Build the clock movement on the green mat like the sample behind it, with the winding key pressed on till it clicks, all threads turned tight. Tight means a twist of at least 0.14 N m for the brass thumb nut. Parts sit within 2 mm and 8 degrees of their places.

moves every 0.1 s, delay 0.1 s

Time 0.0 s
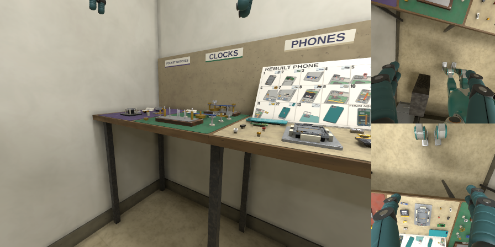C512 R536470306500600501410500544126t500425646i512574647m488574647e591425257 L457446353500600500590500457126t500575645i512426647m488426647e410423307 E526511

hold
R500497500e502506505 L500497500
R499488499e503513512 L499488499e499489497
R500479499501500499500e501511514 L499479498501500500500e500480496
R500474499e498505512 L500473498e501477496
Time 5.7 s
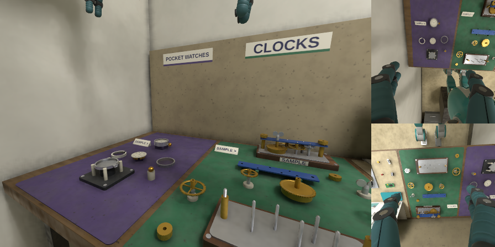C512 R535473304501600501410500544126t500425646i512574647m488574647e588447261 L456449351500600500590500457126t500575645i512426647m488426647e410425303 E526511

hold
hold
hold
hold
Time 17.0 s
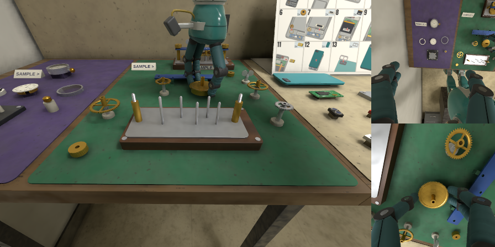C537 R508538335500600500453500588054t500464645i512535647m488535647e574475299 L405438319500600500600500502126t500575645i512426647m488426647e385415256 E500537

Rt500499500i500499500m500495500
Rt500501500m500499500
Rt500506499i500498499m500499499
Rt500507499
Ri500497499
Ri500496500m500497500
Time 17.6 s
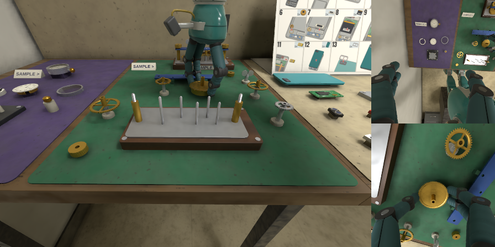C537 R508538335500600500453500588051t500465645i512534647m488533646e574475299 L405438319500600500600500502126t500575645i512426647m488426647e385415256 E500537

Rt500504500
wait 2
R500495500
R500489500
R500485500
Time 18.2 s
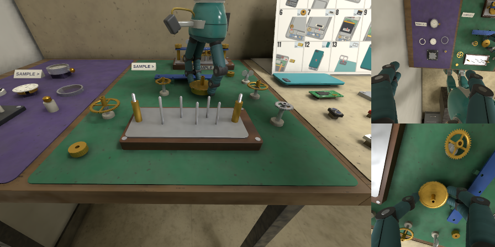C537 R508537335500600500453500588051t500465646i512534647m488533647e574474299 L405438319500600500600500502126t500575645i512426647m488426647e385415256 E500537

R499482498
R496475493500503500500
R493470486500508500500
R486477471499518499500
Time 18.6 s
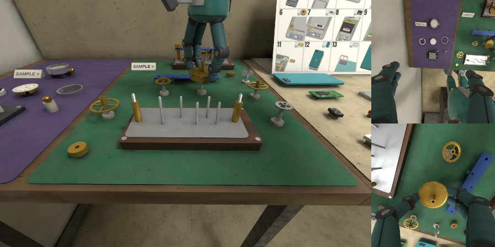C537 R507528333500600501456499590051t500465646i512534647m488533647e575470299 L405438319500600500600500502126t500575645i512426647m488426647e385415256 E500537

R479487459499526499500
R475492452499529500500
R476492451500529500500
R477493453500529500500
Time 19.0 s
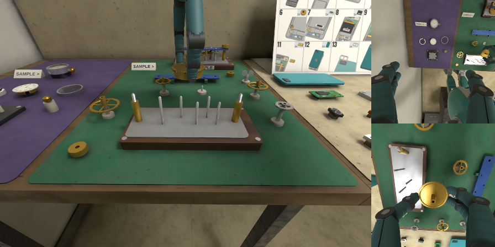C537 R498522315500600500491500600051t500465646i512534647m488533647e572468300 L405438319500600500600500502126t500575645i512426647m488426647e385415256 E500537

R478494456499527500500
R483499467499521500500
R489504479499514500500
R495506490
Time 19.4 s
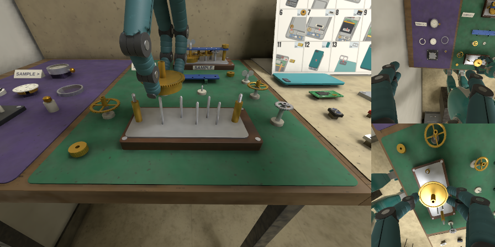C537 R491520300500600501523499597051t500465646i512534647m488533647e566468301 L405438319500600500600500502126t500575645i512426647m488426647e385415256 E500537

R499504497
R500502500
hold
hold
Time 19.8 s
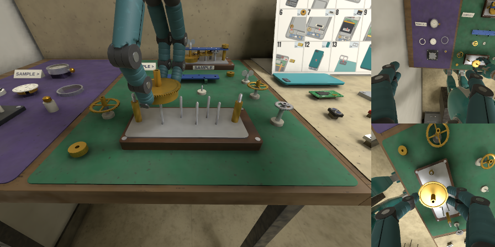C537 R490522297500600500529500596051t500465646i512534647m488533647e564469301 L405438319500600500600500502126t500575645i512426647m488426647e385415256 E500537

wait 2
R501501501
R501502502
R500503502
R500503501
hold
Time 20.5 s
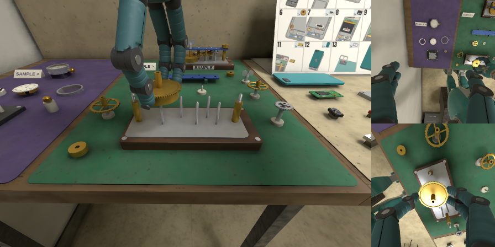C537 R490523297500600500529500596051t500465646i512534647m488533647e565470301 L405438319500600500600500502126t500575645i512426647m488426647e385415256 E500537

hold
hold
R500505500500499500500
R500510500500497500500
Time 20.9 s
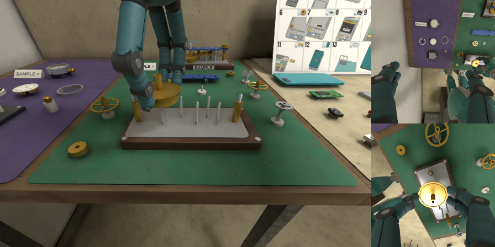C537 R490523297500600500529500596051t500465646i512534647m488533647e565470301 L405438319500600500600500502126t500575645i512426647m488426647e385415256 E500537

R500513500500497500500
R500514500500498500500
R500515501
R500514501
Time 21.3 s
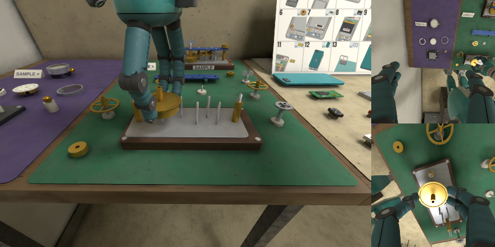C537 R490528297500600500525500597051t500465646i512534647m488533647e565473300 L405438319500600500600500502126t500575645i512426647m488426647e385415256 E500537

R500512500
R500510500t500504499i500498499m500499500
Rt500501500i500499500
Rt500499500i500501500m500501500
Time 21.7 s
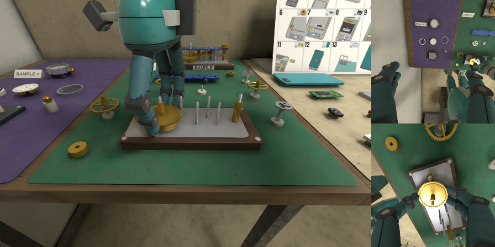C537 R490534297500600500525500597051t500464646i512533647m488532647e565476300 L405438319500600500600500502126t500575645i512426647m488426647e385415256 E500537

Rt500498500i500502500m500502500
R500500500t500497500i500504500m500504500
Ri500503500
Rm500503500
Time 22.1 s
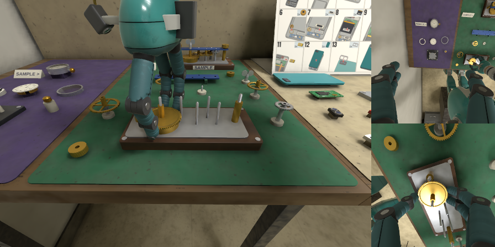C537 R490534297500600500525500597055t500462646i512535647m488534647e565476300 L405438319500600500600500502126t500575645i512426647m488426647e385415256 E500537

Rm500502500
Rt500500499
hold
Rt500501500
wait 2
R500491500 L505507499500502500500t500492500i500509500m500509500
R500480500 L510516498500504500500t500488500i500512500m500512500
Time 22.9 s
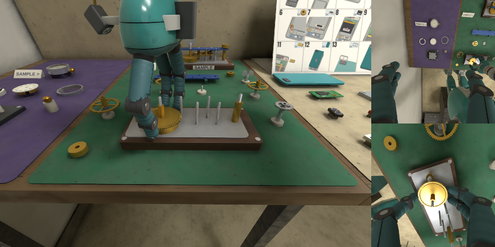C537 R490534297500600500525500597058t500462646i512537647m488537647e565476300 L405438319500600500600500502126t500575645i512426647m488426647e385415256 E500537

R500466500 L516526496500506500500t500489500i500511500m500511500
R503457500 L522534495500508500500t500491500i500511500m500511500
R518459502 L526539495500510500500t500493500i500511500m500511500
R535469504 L528542495500511499500t500494500i500511500m500511500
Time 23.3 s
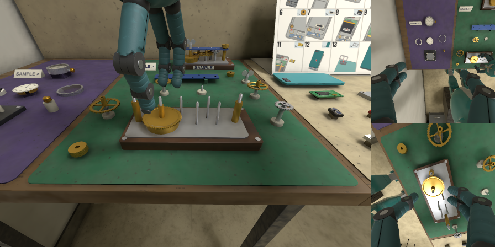C537 R490521297500600500525500597058t500462646i512537647m488537647e565469301 L412449318500600500600500493106t500562646i512439647m488439647e382418255 E500537

R547480506 L529544494500511499500t500494500i500511500m500511500
R551488507 L528543494500510499500t500494500i500511500m500511500e499506504
R553491507 L528543494500510500500t500493500i500511500m500511500
R553491507 L528542494500511500500t500492500i500504500m500504500
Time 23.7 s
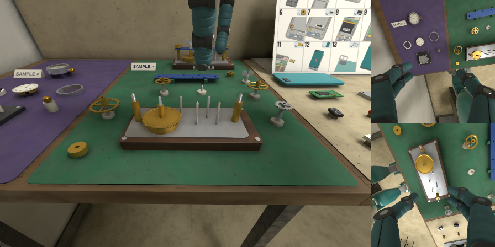C537 R505511300500600500525500597058t500462646i512537647m488537647e583463298 L423465316500600500598500479087t500556646i512451647m488451647e381422256 E500537

R554491507 L528544494500511499500t500491500i500505500m500505500
R553492508 L528543494500511499500t500491500
R552492507 L527543495500510500500t500501500i500501500m500501500e509505516
R552491507501500500500e540487467 L528543495500510500500t500495499i500507499m500507499e512505519
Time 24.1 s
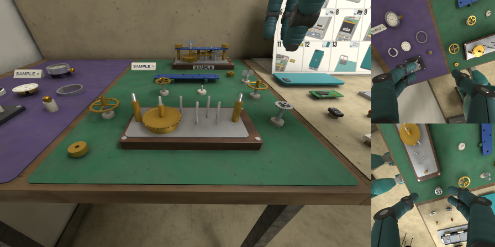C537 R531507304500600500525500597058t500462646i512537647m488537647e604461288 L436486314500600500592500462068t500545646i512460647m488460647e382425262 E500537

R550492507 L528543494500511499500t500497500i500501500m500501500e514508521
R543492506 L527543494500511499500e515510522
R531495504 L527543494500511500500t500496500i500502500m500502500
R519497503 L527543495500510500500t500498500i500499500m500499500
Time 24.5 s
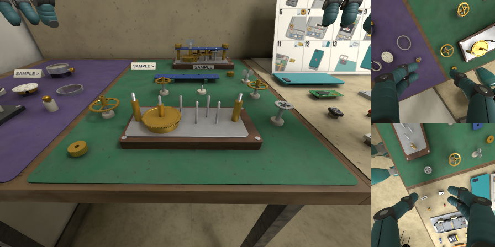C537 R552503307500600501525500597058t500462646i512537647m488537647e619456274 L448505312500600500585500448062t500541646i512462647m488462647e388428271 E500537

R509498502 L525539495500509499500
L522534496500509499500
L516524497500507499500
L510514498
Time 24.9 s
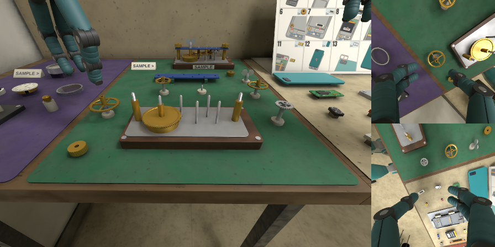C537 R558502308500600500525500597058t500462646i512537647m488537647e622455270 L459522310500600499577500436061t500539646i512462647m488462647e396435281 E500537

L504506499501501500500
hold
hold
hold
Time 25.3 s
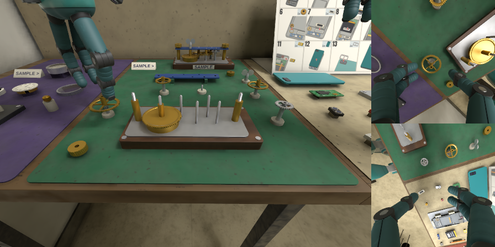C537 R558502308500600500525500597058t500462646i512537647m488537647e622455270 L462526309500600500574500433061t500539646i512462647m488462647e399437283 E500537

L500500500
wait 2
L499507501t500499500i500501500m500501500
L499514503t500498500e504504504
L499518503t500499500
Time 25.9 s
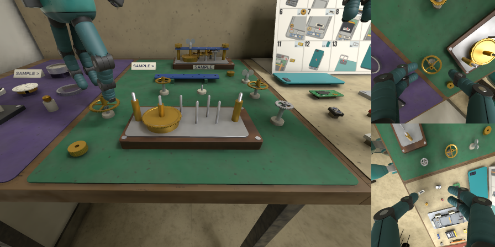C537 R558502308500600500525500597058t500462646i512537647m488537647e622455270 L462528310500600500574500433060t500539646i512462647m488462647e399437284 E500537

L500517502t500498500i500502500m500502500
R500500500 L500515500t500497500i500503500m500503500
L499511500i500501500m500501500
L500506500i500502500m500502500
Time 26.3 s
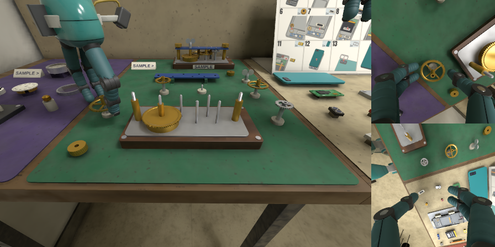C537 R558502308500600501525499597058t500462646i512537647m488537647e622455270 L462535310500600500574500433056t500537646i512464647m488464647e400440286 E500537

Lt500498500
Lt500500499
Lt500496500i500504500m500504500
Lt500495500i500505500m500505500
Li500505500m500505500
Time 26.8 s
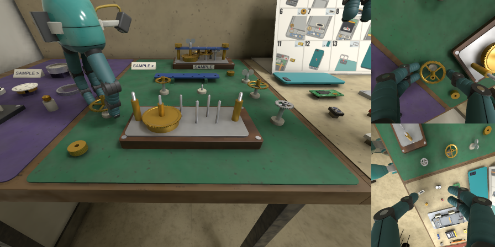C537 R558502308500600500525500597058t500462646i512537647m488537647e622455271 L462536310500600500574500433050t500534646i512466647m488466647e400441286 E500537

Lt500495500i500505500m500505500
Lt500499500i500505500m500505500
Lt500498499i500501499m500501499
hold
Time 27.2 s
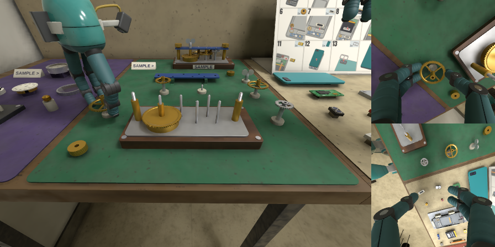C537 R558502308500600500525500597058t500462646i512537647m488537647e622455270 L462536310500600500574500433044t500531646i512471647m488471647e400441286 E500537

hold
Li500501500
Lm500501500
hold
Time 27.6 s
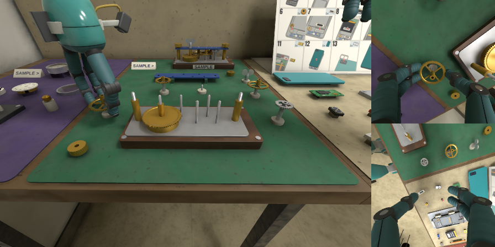C537 R558502308500600500525500597058t500462646i512537647m488537647e622455271 L462535310500600500574500433044t500531645i512470646m488470646e400441286 E500537

Li500501500
Lt500499500m500501500
Lt500501500i500499500m500499500
Lt500502500i500497500m500498500
Lt500502500m500497500
Li500498500m500498500
Lt500502500
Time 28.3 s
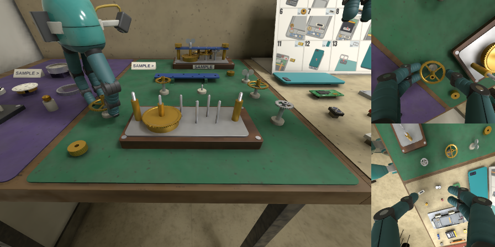C537 R558502308500600500525500597058t500462646i512537647m488537647e622455270 L462535310500600500574500433048t500533645i512468647m488468646e400441286 E500537

L500499500
L500498500t500496500i500504500m500504500
Li500505500
Lt500495500i500505500m500505500
